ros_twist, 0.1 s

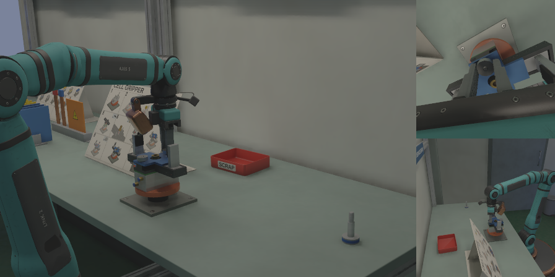R 458 121 150, 0 0 -100, -26 -97 0, 27. Camera -416 -1111 584, 62 74 -26, 76 -65 -4

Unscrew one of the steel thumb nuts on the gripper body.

twist: {linear: {x: 0.000, y: 0.000, z: 0.000}, angular: {x: 0.00, y: 0.00, z: 0.22}}
gripper: {position: 0.000}
